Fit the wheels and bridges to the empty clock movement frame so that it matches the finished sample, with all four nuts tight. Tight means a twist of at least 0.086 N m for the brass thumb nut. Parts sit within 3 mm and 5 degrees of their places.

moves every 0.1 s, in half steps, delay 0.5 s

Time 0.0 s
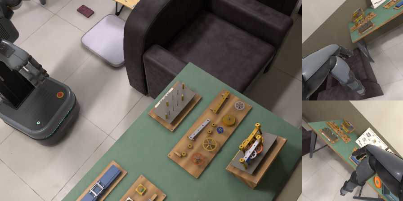C562 R387702390499600500587500450096t517487622i529606624m506607625r482607621e299709385 L422723511499600500413499550096t517513622i529394623m506393625r482393621e379748570

hold
B502500500
B508500500
B517500500
B526500500
B533500499
B541500499
B548500499
B554500500
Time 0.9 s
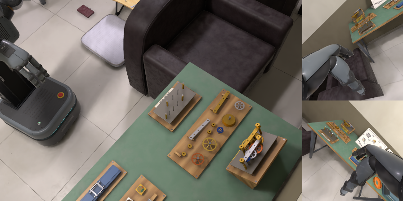C562 R388702389500600500587500450096t517487622i529606624m506607625r482607621e300709385 L423723510500600500413500550096t517513622i529394623m506393625r482393621e380748570

L503502498 B559500499
B563500499
B567500499
B569500499
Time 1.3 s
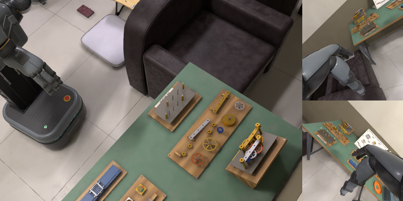C562 R402702381500600500587500450096t517487622i529606624m506607625r482607621e312709378 L437723502500600500413500550096t517513622i529394623m506393625r482393621e392748563

B571500499
B571500499
B570500499
B568500499
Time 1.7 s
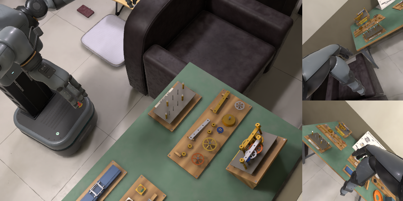C562 R424702368499600500586500450096t517487622i529606624m506607625r482607621e333709365 L460723489499600500413500550096t517513622i529394623m506393625r482393621e414748550

B566500499
B563500499
B558500499
B551500500
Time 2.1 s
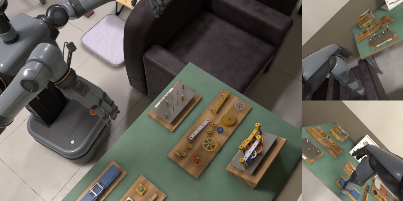C562 R451703352499600500586501450096t517487622i529606624m506607625r482607621e359709350 L486724473499600500413499550096t517513622i529394623m506393625r482393621e441748534

B546500500
B539500500
B531500500
B523500500
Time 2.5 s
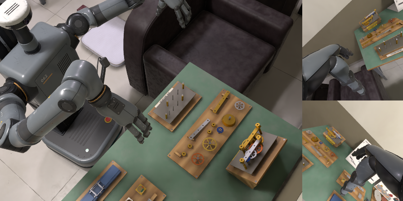C562 R475703338499600500586501449096t517487622i529606624m506607625r482607621e384709336 L511724458499600500414499550096t517513622i529394623m506393625r482393621e466748520

B515500500
B507500499
B506500490
B512500473
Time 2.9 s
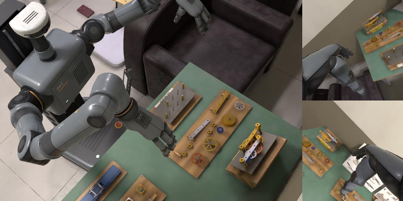C562 R491703328499600500586501449096t517487622i529606623m506607625r482607621e401709325 L527724449499600500414499550096t517513622i529394623m506393625r482393621e483748509

R500500496 L501500495 B520499455
B525499445
R500506488 B526499446
B521499458
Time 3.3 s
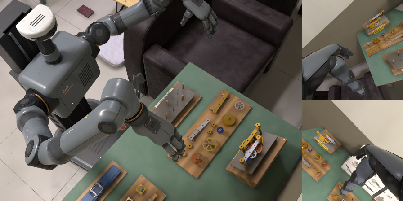C562 R496703325499600500586501449096t517487622i529606623m506607625r482607621e407709322 L532724446499600500414499551096t517513622i529394623m506393625r482393621e489748506

B512500475
R497494511
R502494511 L497498511
hold
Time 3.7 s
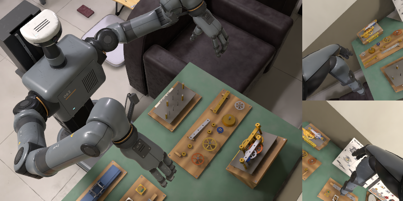C562 R488703305499600500578501438096t517487622i529606623m506607625r482607621e401709315 L540724420499600500421499562096t517513622i529394623m506393625r482393621e503748489

hold
hold
hold
hold
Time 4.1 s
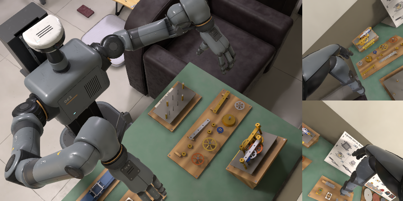C562 R482703296499600500574501433096t517487622i529606623m506607625r482607621e395709310 L542723407499600500426499567096t517513622i529394623m506393625r482393621e513748474

hold
hold
hold
hold
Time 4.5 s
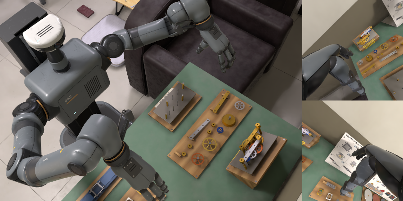C562 R484703297499600500575501433096t517487622i529606623m506607625r482607621e396709311 L542724408499600500425499566096t517513622i529394623m506393625r482393621e512748475

Lr501508501
Lr503537497
Lr505562472
Lr504555453
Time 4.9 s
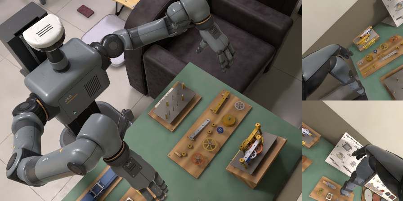C562 R484702297499600500575500433096t517487622i529606623m506607625r482607621e396709311 L542724409499600500425499566096t517513622i529394623m506393625r482393621e512748475

Lr502528452
hold
hold
Lr500500496
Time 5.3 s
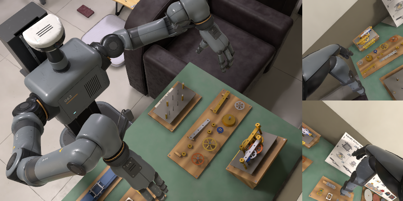C562 R483702297499600500575500433096t517487622i529606623m506607625r482607621e396709311 L542724408499600500425499566096t517513622i529394623m506393625r484418621e513748475

R500498500 L500498500
R500492500e500494500 L500492500e500494500
R500486500e500486500 L500486500e500486500
R498480501e499478498 L498478501e500478500
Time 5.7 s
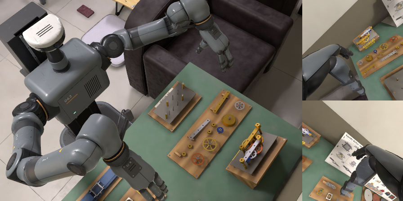C562 R483702297499600500575500433096t517487622i529606623m506607625r482607621e396709311 L542724408499600500425499566096t517513622i529394623m506393625r487460569e513748475

R498472501e499472498 L498472501e500472500
R500464500e500464500 L500464500e500464500
R500458500e501458502 L500458500e500458500
R500452500e502456503 L500452500e501454497
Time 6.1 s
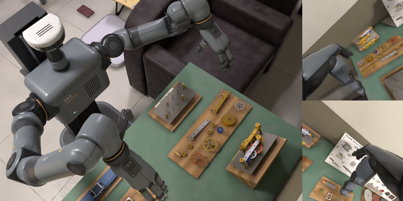C562 R484701297499600500575500433096t517487622i529606623m506607625r482607621e396708311 L542722408499600500425499566096t517513622i529394623m506393625r487460567e513748475

R498450501e503454505 L500450500e501452497
R498456501e502458503 L500456500e500456500
R500462500e500462500 L498462501e500462500
R500462500e500462500 L500462500e500462500
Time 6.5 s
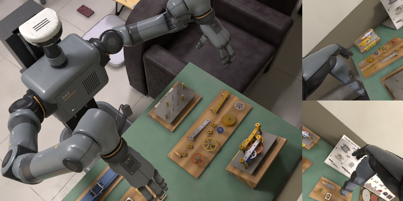C562 R483695297499600500574500433096t517487622i529606623m506607625r482607621e396702311 L542716408499600500425499566096t517513622i529394623m506393625r487460567e513742475

R500462500e499462498 L500462500e500462500
R500458500e500460500 L500458500e500460500
R500458500e500458500 L500458500e500458500
R500458500e500458500 L500458500e500458500
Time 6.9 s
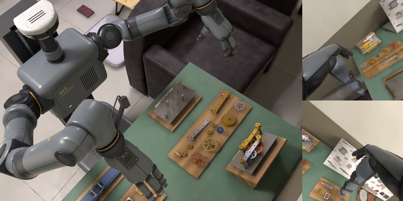C562 R483685297499600500575501433096t517487622i529606623m506607625r482607621e397693312 L542706408499600500425499566096t517513622i529394623m506393625r487460567e513732475

R499458498e500458500 L498456501e500458500
R500458500e500460500 L498458501e500460500
R498460501e499460498 L500462500e500462500
R498458501e500458500 L500458500e500458500
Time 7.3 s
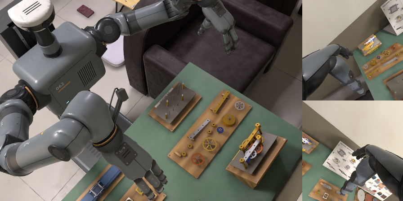C562 R484676297499600500575500433096t517487622i529606623m506607625r482607621e397684312 L542697408499600500425499566096t517513622i529394623m506393625r487460567e513723475

R500458500e500458500 L500458500e500458500
R500460500e499460498 L500460500e500460500
R500458500e500458500 L500458500e500458500
R499458498e500458500 L500458500e500458500
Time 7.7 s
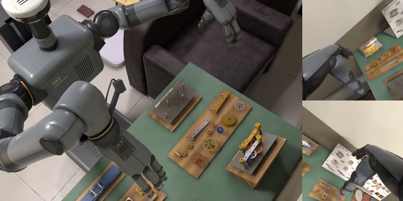C562 R484667297499600500575501433096t517487622i529606623m506607625r482607621e397675312 L542688408499600500425499566096t517513622i529394623m506393625r487460567e513714475

R500460500e500460500 L498458501e500458500
R500462500e499460498 L498460501e500460500
R500458500e500458500 L500458500e500458500
R500454500e501456502 L500456500e500456500
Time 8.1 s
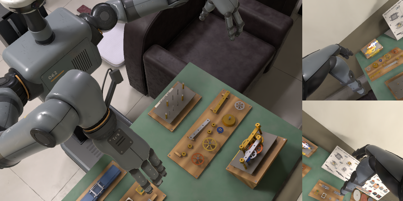C562 R483658297499600500575500433096t517487622i529606623m506607625r482607621e397666312 L542679408499600500425499566096t517513622i529394623m506393625r487460567e513705475

R498458501e500458500 L500458500e500458500
R498460501e500460500 L500460500e500460500
R500462500e500462500 L500462500e500462500
R500460500e500460500 L500460500e500460500
